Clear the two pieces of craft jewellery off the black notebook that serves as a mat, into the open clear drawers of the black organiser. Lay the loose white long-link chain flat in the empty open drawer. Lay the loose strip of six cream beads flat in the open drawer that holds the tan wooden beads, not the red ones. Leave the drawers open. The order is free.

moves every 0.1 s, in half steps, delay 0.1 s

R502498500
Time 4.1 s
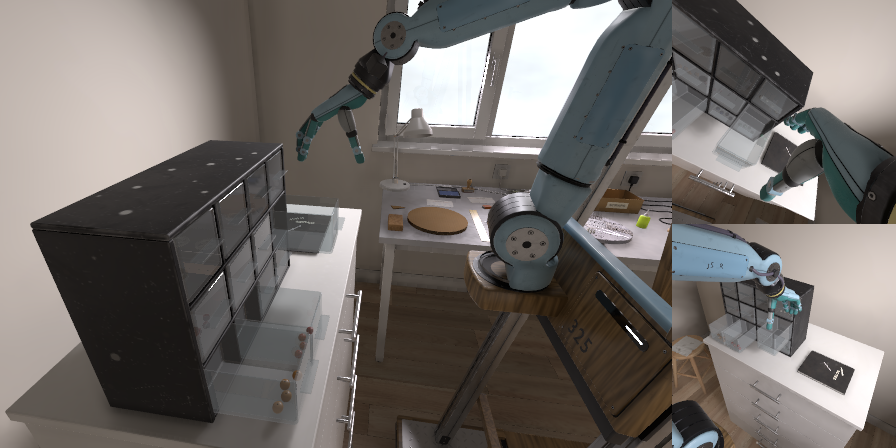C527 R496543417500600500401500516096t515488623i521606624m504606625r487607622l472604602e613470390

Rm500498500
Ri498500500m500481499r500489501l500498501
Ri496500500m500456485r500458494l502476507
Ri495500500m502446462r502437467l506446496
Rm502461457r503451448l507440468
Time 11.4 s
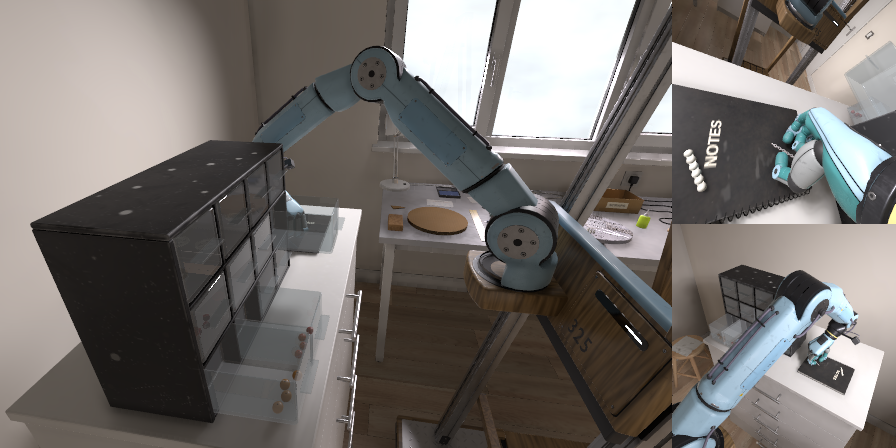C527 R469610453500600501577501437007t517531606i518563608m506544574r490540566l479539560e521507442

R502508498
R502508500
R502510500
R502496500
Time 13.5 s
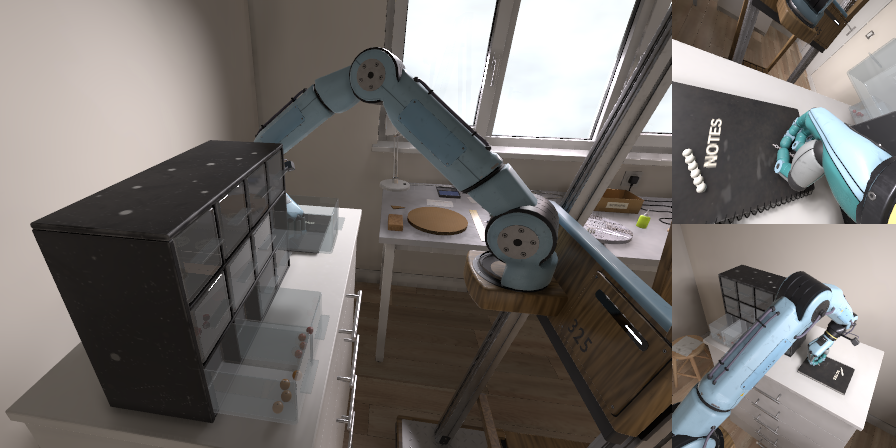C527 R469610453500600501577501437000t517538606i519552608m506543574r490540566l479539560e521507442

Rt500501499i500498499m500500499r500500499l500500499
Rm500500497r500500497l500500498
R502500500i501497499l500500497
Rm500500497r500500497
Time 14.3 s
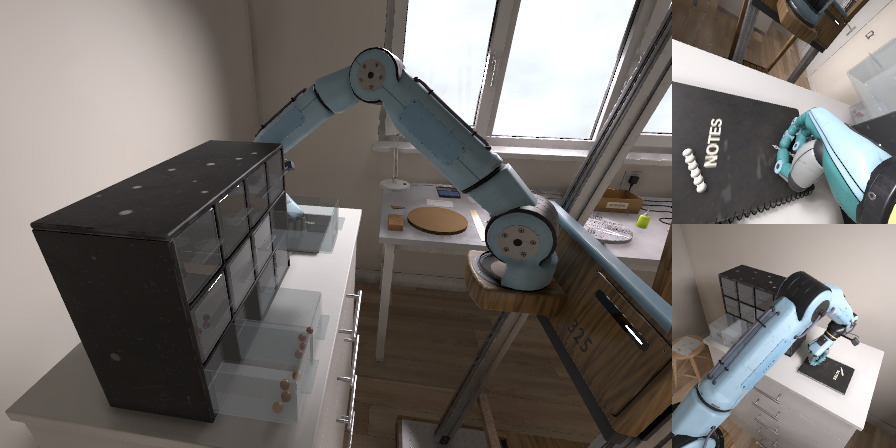C527 R469610453500600501577501437000t517537606i520551608m506543570r490540562l478539557e521507442

R502482500
R502476498
R502472498
R502472498
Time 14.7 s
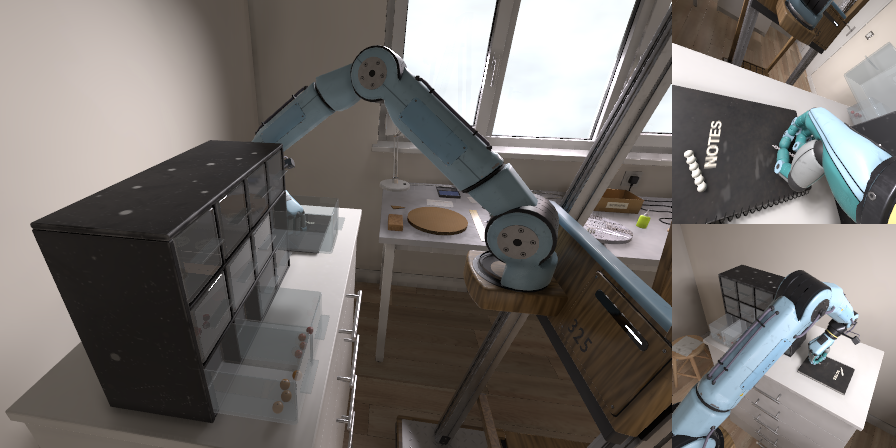C527 R469608453500600501577501437000t517537606i520551608m506543570r490540562l478539557e522506441

R502472498
R502472498
hold
R502486500
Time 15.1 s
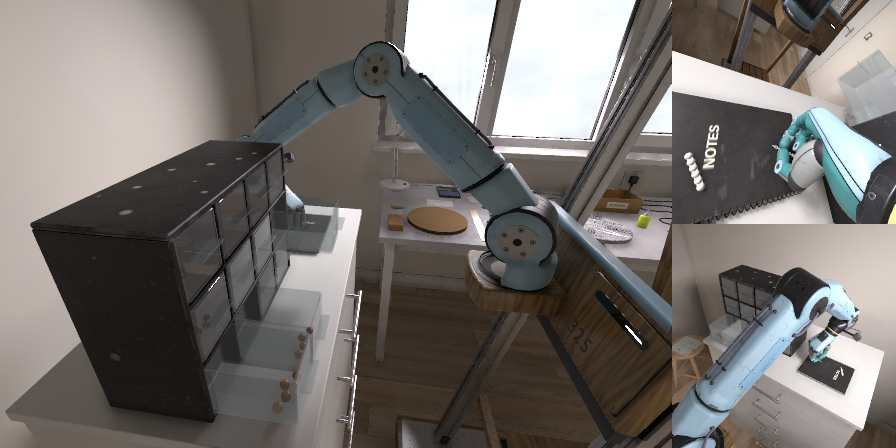C527 R469604453499600501577501437000t517537606i520551608m506543570r490540562l478539557e523505441

R502494500
hold
hold
R504478498500504500500
R505458495498508500500
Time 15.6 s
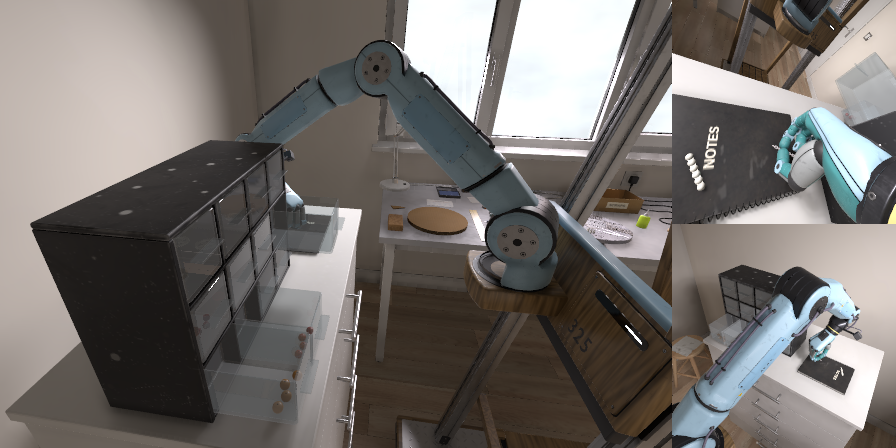C527 R469603453500600500577501437000t517537606i520551608m506543570r490540562l478539557e523504441

R513432492498522500500t501503499m500500499r500501499l501501499
R521420487498538498500
R530414480500554498500
R537416475498566498500
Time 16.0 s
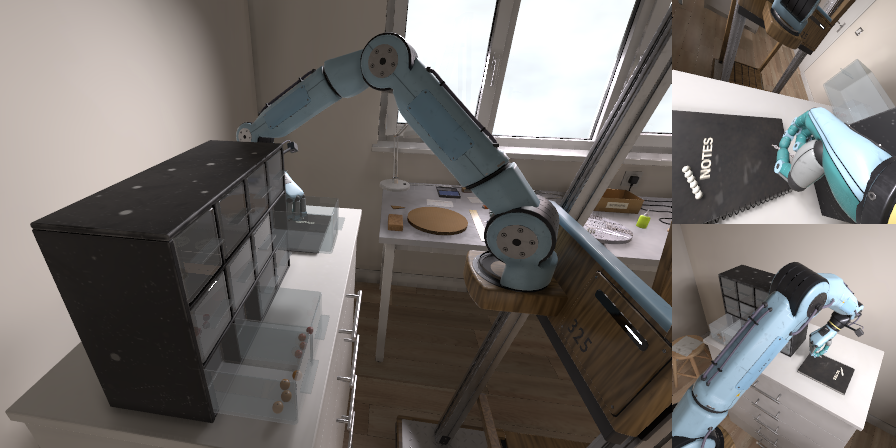C527 R471593452500600500568500427000t518538606i520551608m506543569r490541562l479540556e529498440

R541420473498574498500
R543422472498578500500
R543426470498580500500
R542428468498580500500
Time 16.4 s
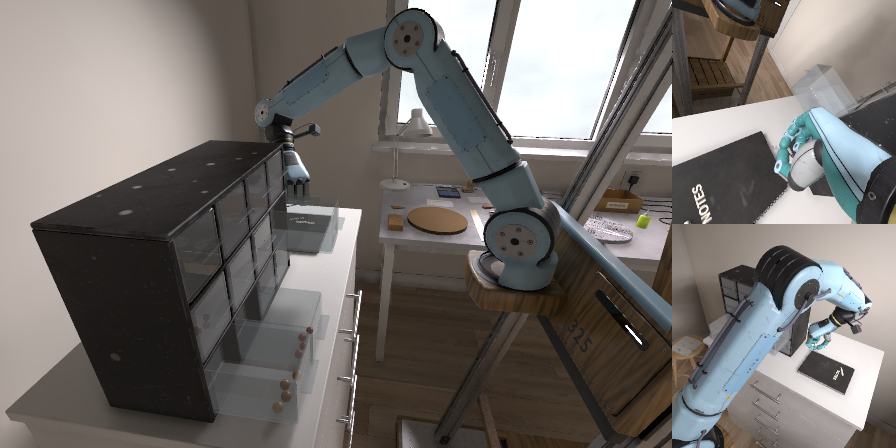C527 R477581448500600499535499406000t518538606i520551608m506543569r490541562l479540556e542487435

R542432464498580500500
R541436460498580500500
R541440456498580500500
R540444451496578501500
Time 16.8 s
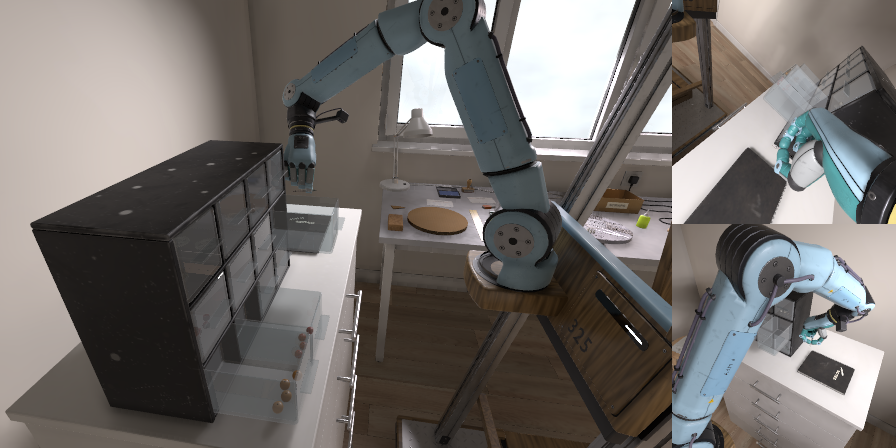C527 R483571443500600499491499400000t518538606i520551608m506543569r490541562l479540556e557477426

R537448445498578500500
R537450439498578500500
R536454433498580500500
R533456427498580502500
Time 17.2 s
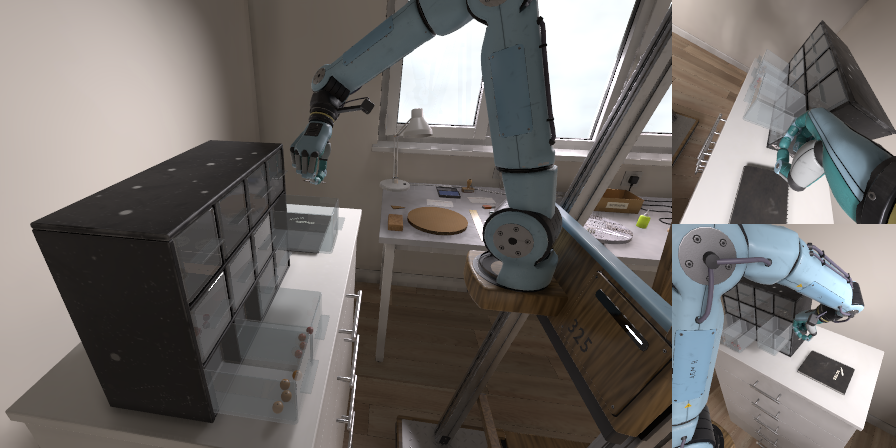C527 R489563434499600498450498413000t518538606i520551608m506543569r490541562l479540556e574470412

R529462426498580502500
R523468425498580502500
R513474428498578502500
R505480429500578502500
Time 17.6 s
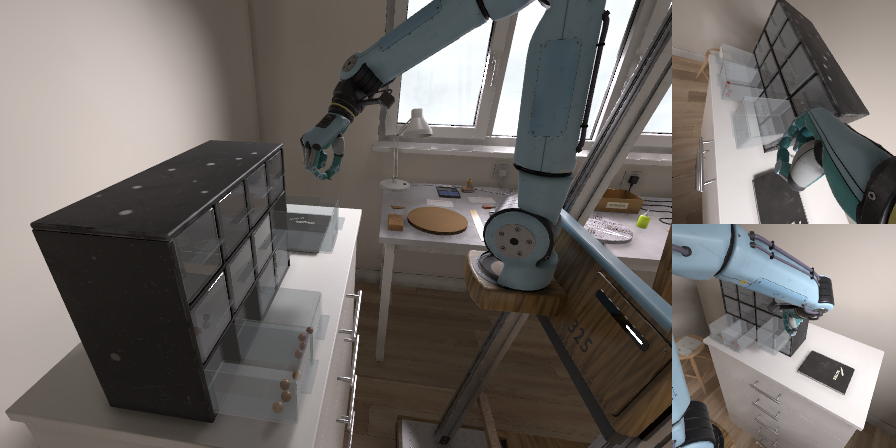C527 R493557422498600498418497443000t518538606i520551608m506543569r490541562l479540556e592467397

R495486430500578502500
R487490431500580502500
R479496434500576502500
R476504439501570504500
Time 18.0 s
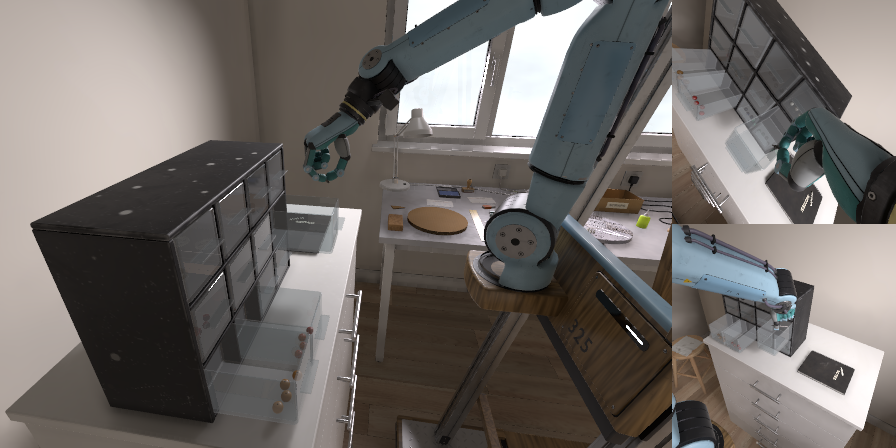C527 R492555412497600499402496483000t518538606i520551608m506543569r490541562l479540556e603469386

R471522449501554504500
R471538463501540504500
R473550479500524502500
R479554491
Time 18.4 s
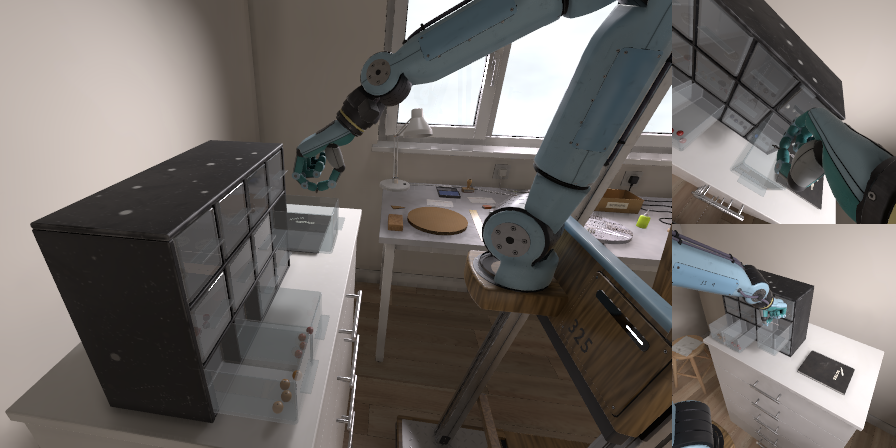C527 R487559404495600501401495513000t518538606i520551608m506543569r490541562l479540556e600469379

R482556498
R484554502
R484556502
R484554500
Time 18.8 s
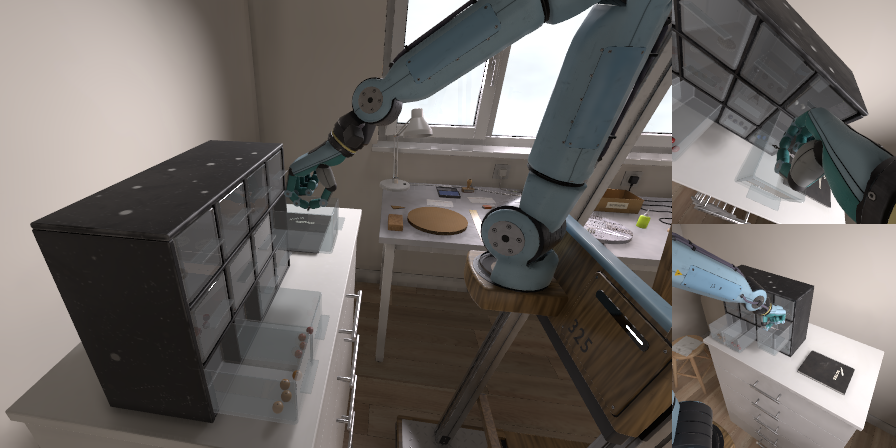C527 R484568404495600501401495516000t518538606i520551608m506543569r490541562l479540556e593468385

R484552498
R485544496
R492530497
hold
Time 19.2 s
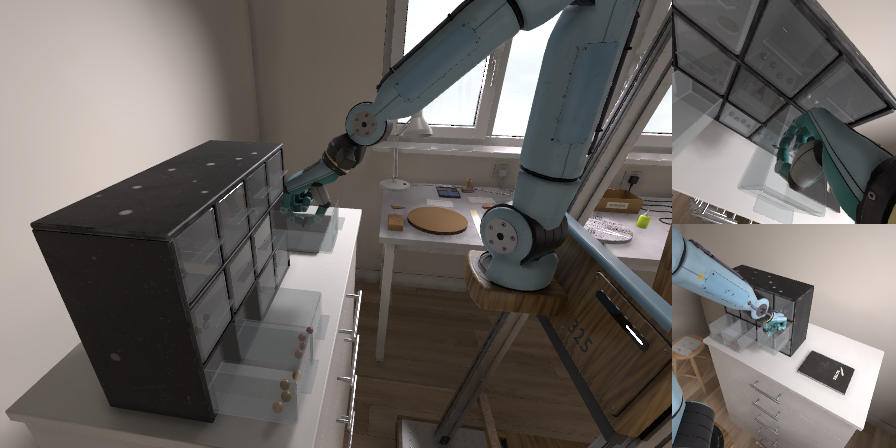C527 R481576404495600501401495516000t518538606i520551608m506543569r490541562l479540556e586468390

R500504498
hold
hold
hold
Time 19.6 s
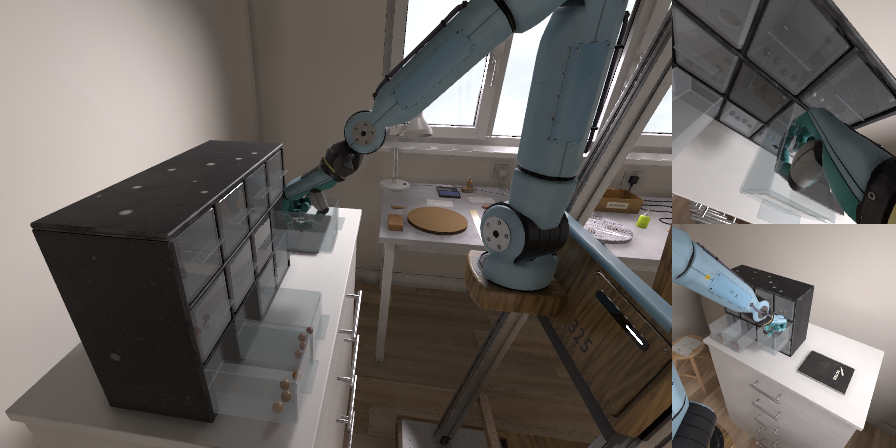C527 R481577403495600501401495516000t518538606i520551608m506543569r490541562l479540556e585468390

hold
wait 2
Re500498514
hold
hold
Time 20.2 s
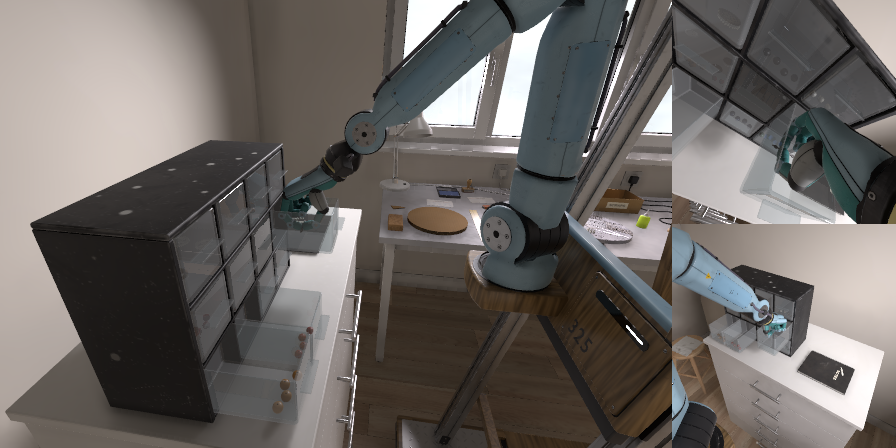C527 R481577403495600501401495516000t518538606i520551608m506543569r490541562l479540556e585468392

hold
Re502500514
hold
hold
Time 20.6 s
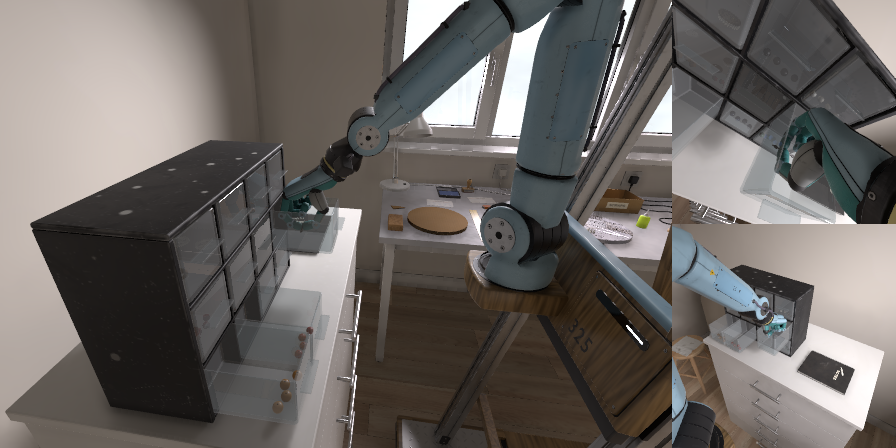C527 R481577403495600501401495516000t518538606i520551608m506543569r490541562l479540556e585468393

hold
Re500500514
R500502500
R500506500
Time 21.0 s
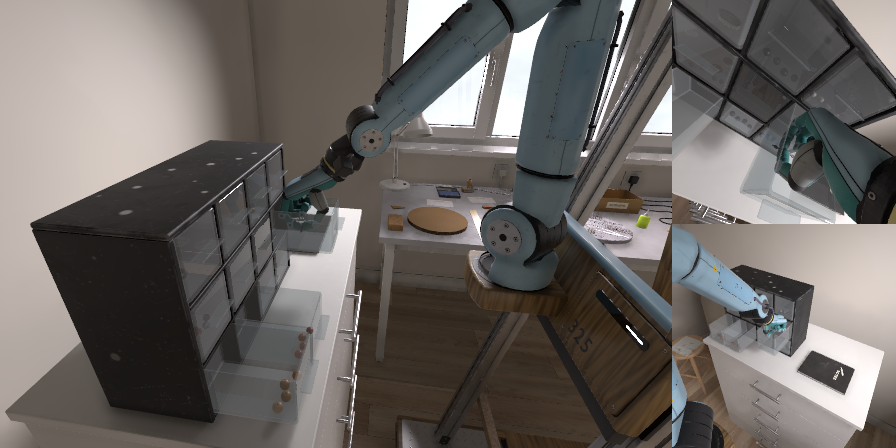C527 R481577403495600501401495516000t518538606i520551608m506543569r490541562l479540556e585467395

R500510500
R500512500
R498512500
R496514501
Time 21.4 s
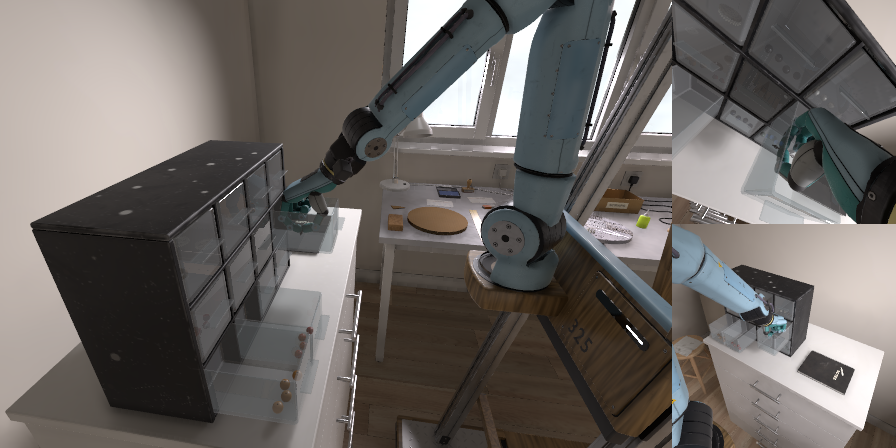C527 R481579404495600501401495516000t518538606i520551608m506543569r490541562l479540556e584468397

R496514501e485502522
R496514499500500500500e483500526
R496512499e480498533
R496514499e482500533
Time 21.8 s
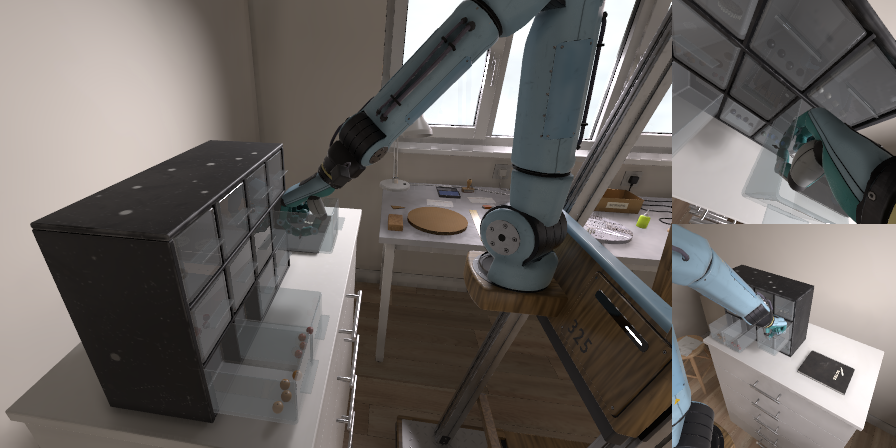C527 R480582404495600501401495516000t518538606i520551608m506543569r490541562l479540556e581468400

R496514501e484502530
R498514500
R496512501
R498512500
